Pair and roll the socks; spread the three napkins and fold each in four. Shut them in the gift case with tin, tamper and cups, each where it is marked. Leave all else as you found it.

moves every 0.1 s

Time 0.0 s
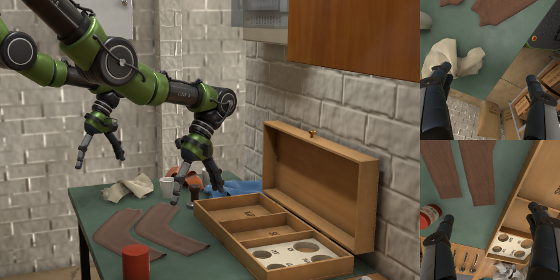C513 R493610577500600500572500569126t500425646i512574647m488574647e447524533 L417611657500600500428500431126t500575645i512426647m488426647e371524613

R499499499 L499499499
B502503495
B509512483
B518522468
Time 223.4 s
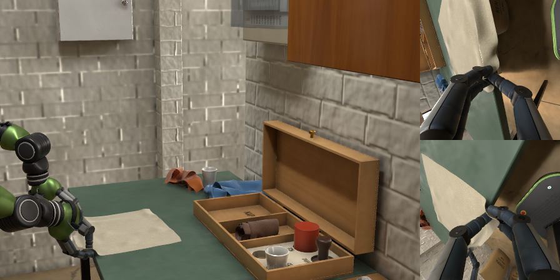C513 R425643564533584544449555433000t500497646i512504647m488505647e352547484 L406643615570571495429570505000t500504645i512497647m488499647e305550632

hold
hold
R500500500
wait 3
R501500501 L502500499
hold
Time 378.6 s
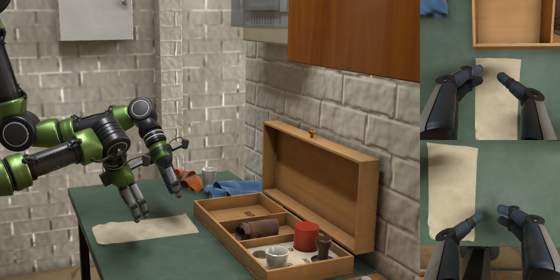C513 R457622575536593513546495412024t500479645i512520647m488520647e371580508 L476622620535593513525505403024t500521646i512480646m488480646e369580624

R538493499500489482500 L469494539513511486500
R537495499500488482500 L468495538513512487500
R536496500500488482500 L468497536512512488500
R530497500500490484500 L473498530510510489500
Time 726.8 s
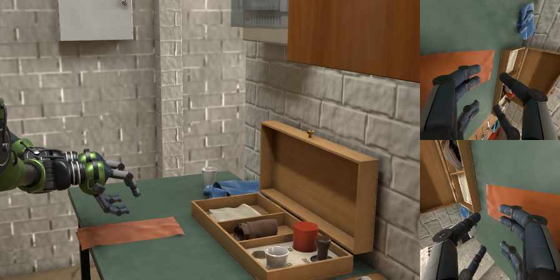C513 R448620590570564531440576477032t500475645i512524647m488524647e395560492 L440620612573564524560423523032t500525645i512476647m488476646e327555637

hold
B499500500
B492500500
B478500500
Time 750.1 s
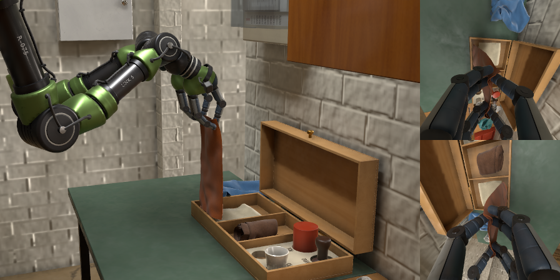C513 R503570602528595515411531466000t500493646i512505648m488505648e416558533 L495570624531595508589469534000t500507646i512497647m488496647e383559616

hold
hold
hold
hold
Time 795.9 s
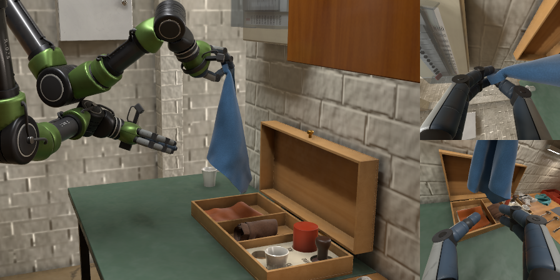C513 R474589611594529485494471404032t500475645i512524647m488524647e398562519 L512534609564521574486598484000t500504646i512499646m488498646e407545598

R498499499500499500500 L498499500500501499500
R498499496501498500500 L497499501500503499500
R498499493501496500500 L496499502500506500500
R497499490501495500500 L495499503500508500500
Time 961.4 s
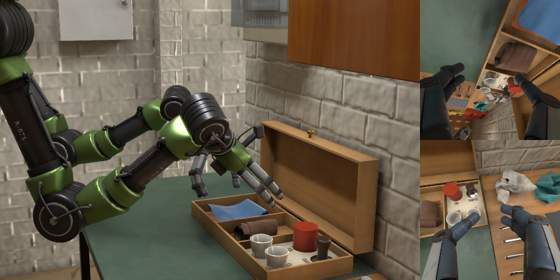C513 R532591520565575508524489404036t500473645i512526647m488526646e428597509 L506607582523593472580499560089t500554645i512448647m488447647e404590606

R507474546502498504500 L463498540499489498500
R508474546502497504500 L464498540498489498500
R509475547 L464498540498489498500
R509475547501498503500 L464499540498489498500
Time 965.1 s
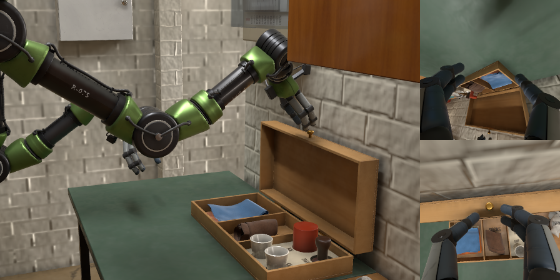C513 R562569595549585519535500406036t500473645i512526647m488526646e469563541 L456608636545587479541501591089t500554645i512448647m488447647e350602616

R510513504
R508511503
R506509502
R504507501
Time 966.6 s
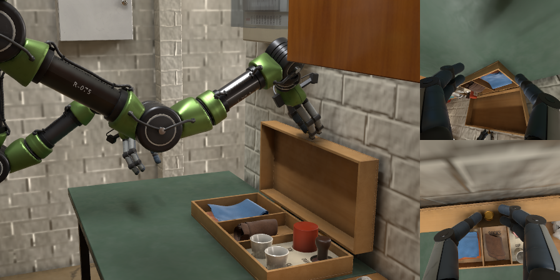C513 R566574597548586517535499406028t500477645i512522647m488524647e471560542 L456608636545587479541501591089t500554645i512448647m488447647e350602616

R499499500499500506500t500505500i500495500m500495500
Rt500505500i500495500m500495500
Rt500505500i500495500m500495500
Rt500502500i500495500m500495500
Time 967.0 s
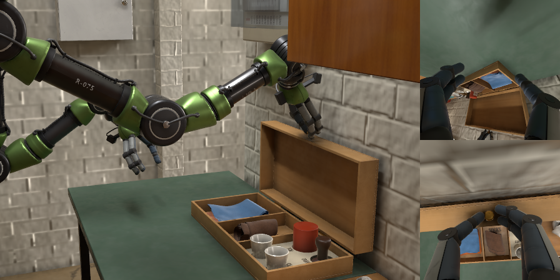C513 R566574597543589516535500406019t500482646i512517647m488520647e473557543 L456608636545587479541501591089t500554645i512448647m488447647e350602616

Rt500499500i500495500m500495500
Ri500495500m500495500
Ri500495500m500495500
Ri500495500m500495500
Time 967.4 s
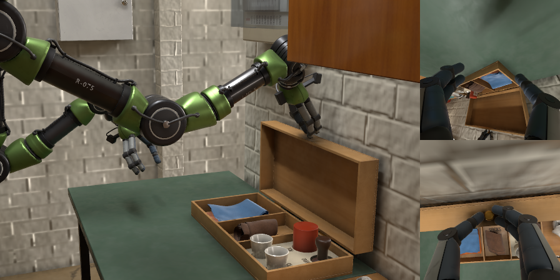C513 R566574597543589516535500406014t500481646i512511647m488514647e473557543 L456608636545587479541501591089t500554645i512448647m488447647e350602616

Ri500495500m500495500
Ri500494500m500495500
Ri500499500m500495500
Ri500500499m500494500
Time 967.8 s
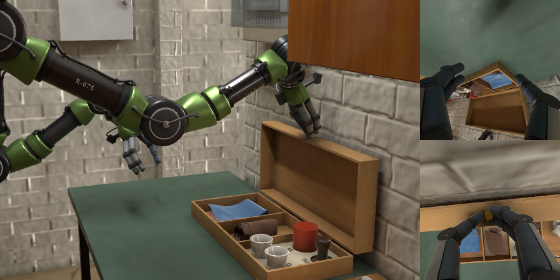C513 R566574597543589516535500406010t500481646i512508648m488509647e473557543 L456608636545587479541501591089t500554645i512448647m488447647e350602616

Rt500502500i500497499m500499500
R498500501t500507498i500492497m500496498
Rt500513495i500488495m500492496
Rt500515493i500486494m500489494
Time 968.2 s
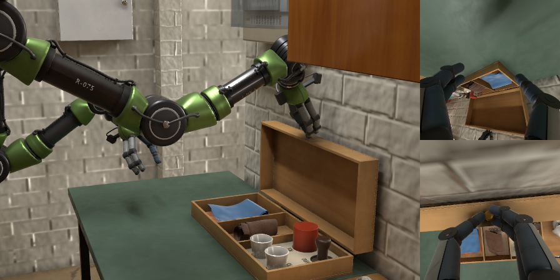C513 R566574597543589516535500406006t500484645i512507647m488507646e473557543 L456608636545587479541501591089t500554645i512448647m488447647e350602616

Rt500514494
R497499499i500485494
R495499498t500511496i500486494m500491496
R491499497500500499500t500512495m500490495
R488499496t500508497i500489495m500493497
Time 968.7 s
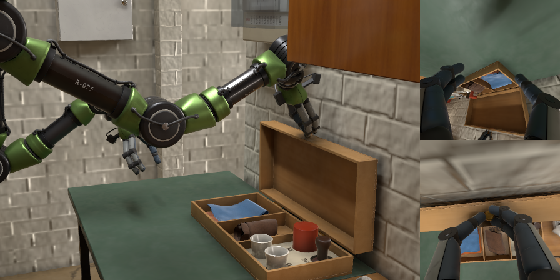C513 R565574596543589517535500406005t500484644i512506647m488507646e472558542 L456608636545587479541501591089t500554645i512448647m488447647e350602616

R484499494500500498500
R481499493501499497500t500509497
R478500492501499496500t500511496i500488494m500491496
R475501491502500496500t500512495i500487494m500490495
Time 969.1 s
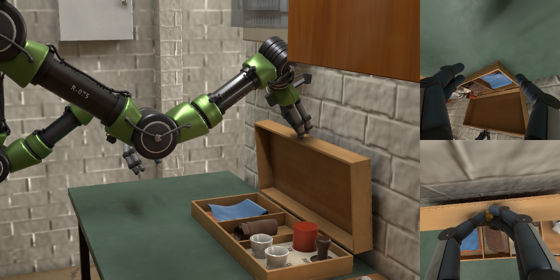C513 R559574594546587518536500407005t500484645i512506647m488507646e468565541 L456608636545587479541501591089t500554645i512448647m488447647e350602616

R473502490502500495500t500513495i500486494
R471503489502500495500
R470505488502500494500m500489495
R470506488502500494500
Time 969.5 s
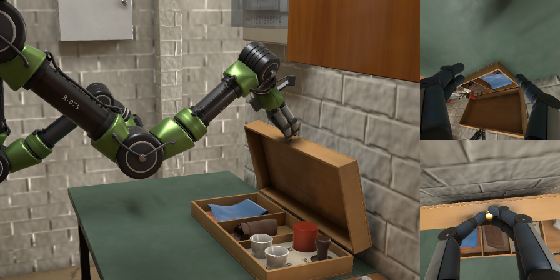C513 R550575591552583520536500407005t500484644i512505647m488507646e459575537 L456608636545587479541501591089t500554645i512448647m488447647e350602616

R471508489502500494500
R472509489502500494500
R472511489503500493500
R472512489503500493500
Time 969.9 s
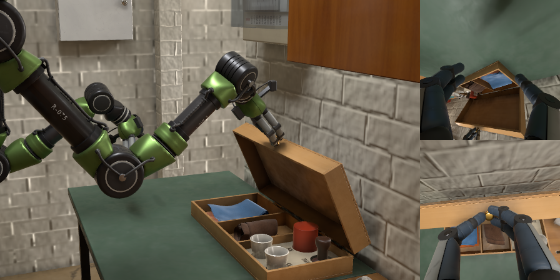C513 R541578587558578522535500407005t500484644i512505647m488507646e449584533 L456608636545587479541501591089t500554645i512448647m488447647e350602616

R473514489503500493500
R474515490503500492500
R476515491503500493500
R479515492502500493500
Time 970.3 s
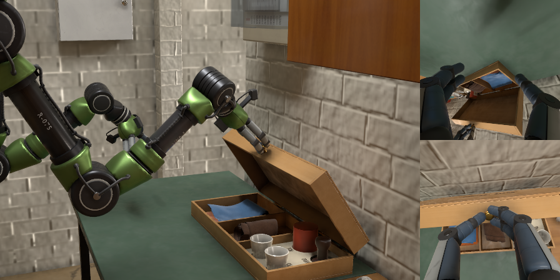C513 R532582584565572525536500407004t500484644i512505646m488507646e436593529 L456608636545587479541501591089t500554645i512448647m488447647e350602616

R482514493502500494500
R484513494502500494500
R487512495502500495500
R490510496501500496500
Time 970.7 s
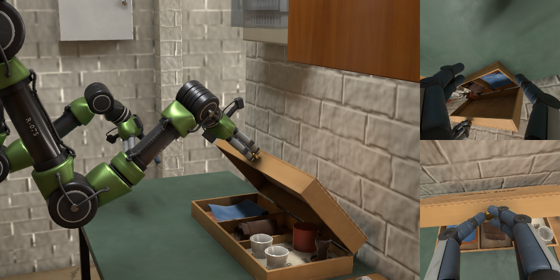C513 R526586581570566527535500407004t500484644i512504646m488506646e426597525 L456608636545587479541501591089t500554645i512448647m488447647e351602616

R494506497
hold
hold
R500501500
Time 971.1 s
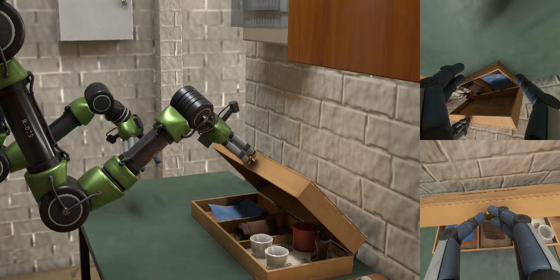C513 R525588581571565527536500407004t500484644i512504646m488506645e423598524 L456608636545587479541501591089t500554645i512448647m488447647e351602616

hold
hold
R499503499501500499500
R496505498501500498500
R492509497501500497500
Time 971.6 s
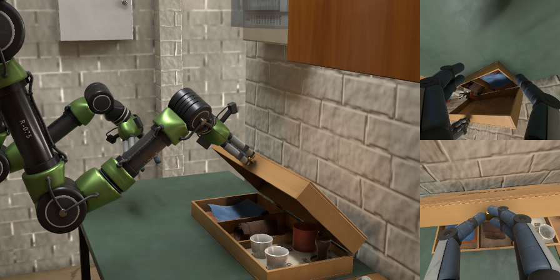C513 R524589580572564527536500407004t500484644i512504646m488506645e422599523 L456608636545587479541501591089t500554645i512448647m488447647e351602616

R490512496502500496500
R487515495502500495500
R486517494503500493500
R484520494503500492500
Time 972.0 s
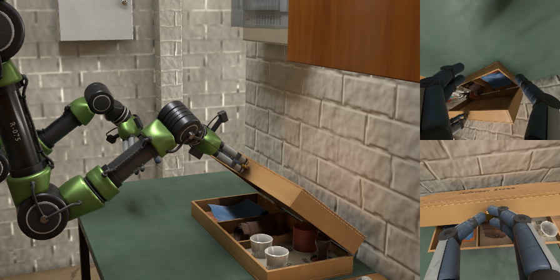C513 R519593579576558529536500407003t500484644i512504646m488506645e413601520 L456608636545587479541501591089t500554645i512448647m488447647e351602616

R484522493503500492500
R484523493503500492500
R485524494503500492500
R486525494503500491500
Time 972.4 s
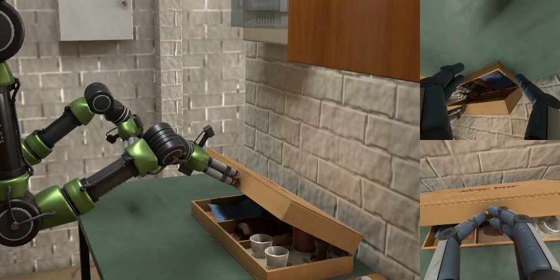C513 R514600577581549531536500407003t500484644i512504646m488505645e400602515 L456608636545587479541501591089t500554645i512448647m488447647e351602616

R487526495503500491500
R487526495504500491500
R489526495504500491500
R490526496503500491500
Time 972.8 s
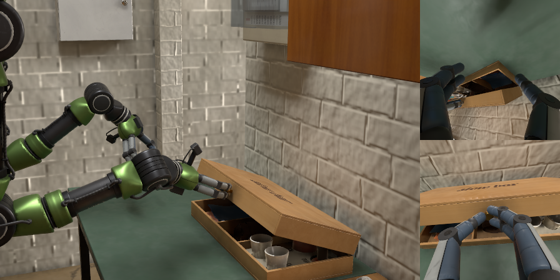C513 R510608575586539533536501407003t500484644i512504646m488505645e389602511 L456608636545587479541500591089t500554645i512448647m488447647e351602616

R491525496503500491500
R492524497503500492500
R494523497503500493500
R495522497503501493500
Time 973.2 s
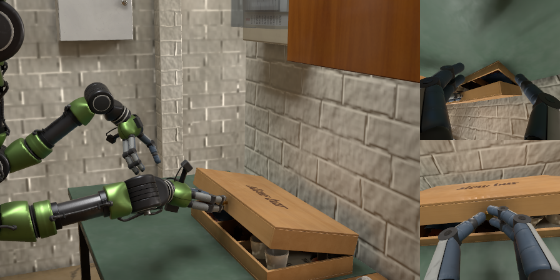C513 R507616574589530534536501407003t500484644i512503646m488505645e383601509 L456608636545587480541500591089t500554645i512448647m488447647e351602616

R496520498502501493500
R497519499502500494500
R498517499502500494500
R499515499502500495500
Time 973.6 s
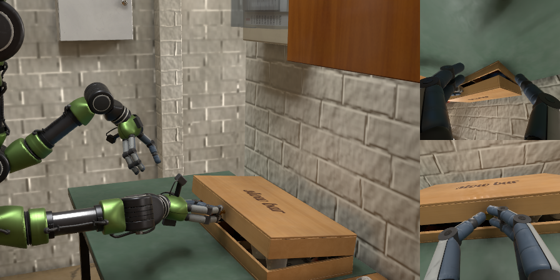C513 R505622573591522535536500407003t500484644i512503646m488505645e380600508 L456608636545587480541500591089t500554645i512448647m488447647e351602616

R499513499502500495500
R500512500501500496500
R500511500501500496500
R501509500501500497500
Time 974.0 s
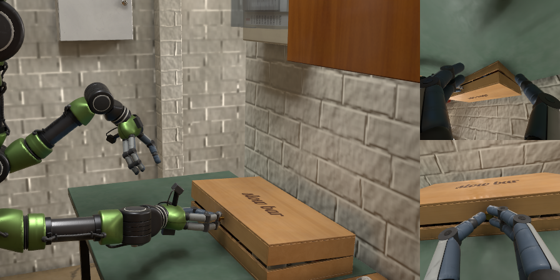C513 R504626573592517535536500407003t500484644i512503646m488505645e380600508 L456608636545587480541500591089t500554645i512448647m488447647e351602616

R501508500501500497500
R501506500
R501505500501500498500
hold
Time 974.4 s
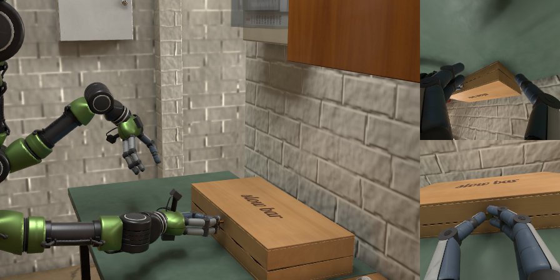C513 R504629573592515536536501407003t500484644i512503646m488505645e380600508 L456608636545587479541501591089t500554645i512448647m488447647e351602616

hold
hold
Rt500513495i500490496
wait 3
R502500500
R501501500
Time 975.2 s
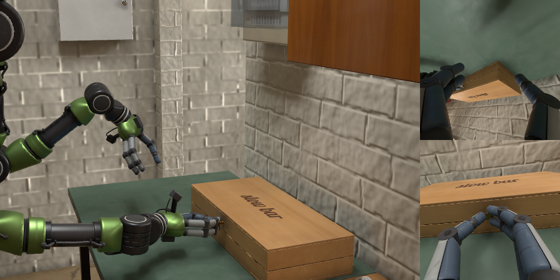C513 R504629573592514536536501407003t500484644i512503646m488505645e380600508 L456608636545587479541500591089t500554645i512448647m488447647e351602616

R501501500
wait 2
R500501500t500510496i500492496m500494497
R499501500t500503499i500497499m500498499
R498501499t500499500i500501500m500501500
Rt500498500i500502500m500502500
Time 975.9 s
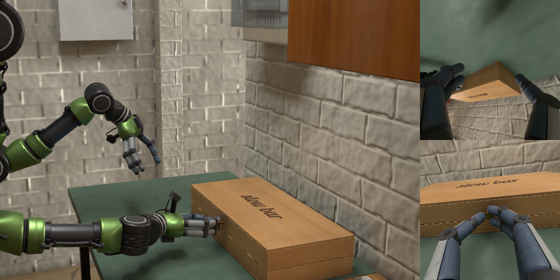C513 R504629572592514536536501407004t500483645i512504646m488506646e380600508 L456608636545587479541501591089t500554645i512448647m488447647e351602616

R498500499t500497500i500503500m500503500
R498500499t500496500i500504500m500504500
R497500499t500487501i500519500m500517501
R496499499t500480501i500529499m500524501
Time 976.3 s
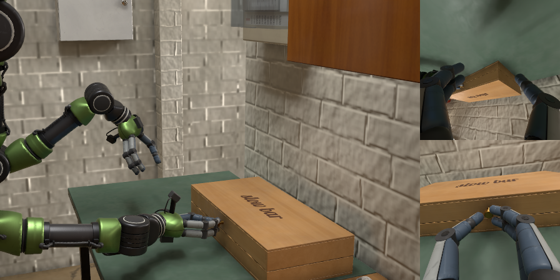C513 R503629572592514536536501407016t500478645i512510646m488512646e379600507 L456608636545587479541501591089t500554645i512448647m488447647e351602616

R493498498t500474500i500532499m500524501
R490498496t500475500i500528500m500527500
R486497494499500501500t500485500m500520500
R482494492499500503500t500495500
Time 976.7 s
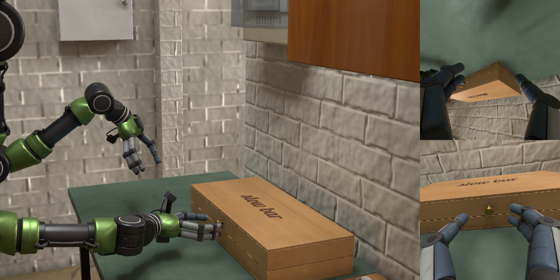C513 R500629571592515536536500407076t500450646i512544646m488542647e376600506 L456608636545587479541501591089t500554645i512448647m488447647e351602616

R479489489498500506500t500501500
R478484486497500508500
R481480481496500510500
R484478478495500512500
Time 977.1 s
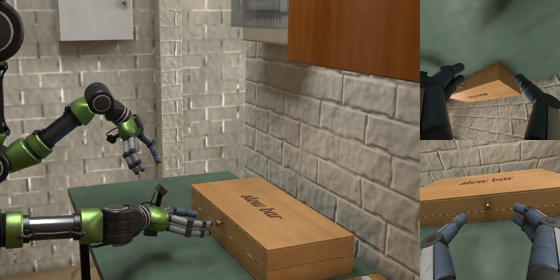C513 R493625567591524535536501407080t500450646i512547646m488547647e368597505 L456608636545587479541501591089t500554645i512448647m488447647e351602616

R489476476494501514500
R492476475494501515500
R496475474494501515500
R498476474494500515500
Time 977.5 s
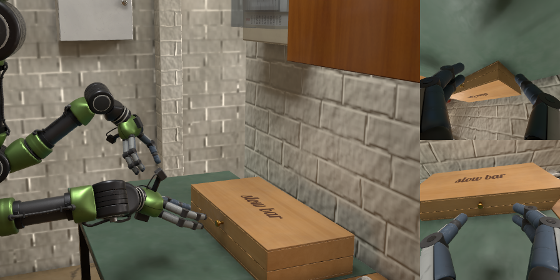C513 R490617559585540533536500407080t500451646i512547646m488548647e364596508 L456608636545587479541501591089t500554645i512448647m488447647e351602616

R499477477494500513500
R500480480495500512500
R500484484496500509500
R500488488497501507500
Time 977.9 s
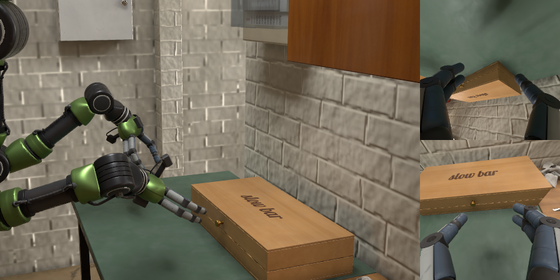C513 R490611552578554530536500407080t500451646i512547646m488548647e368598512 L456608636545587479541501591089t500554645i512448647m488447647e351602616

R500493493
hold
hold
hold
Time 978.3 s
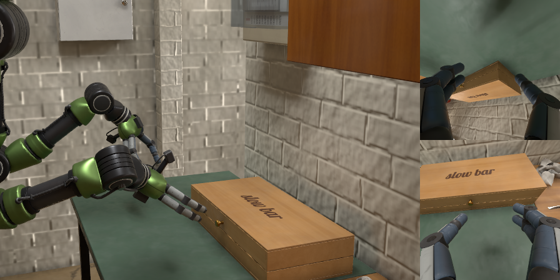C513 R490609550577557529535500406080t500451646i512547646m488548647e370598513 L456608636545587479541501591089t500554645i512448647m488447647e351602616

hold
hold
hold
hold
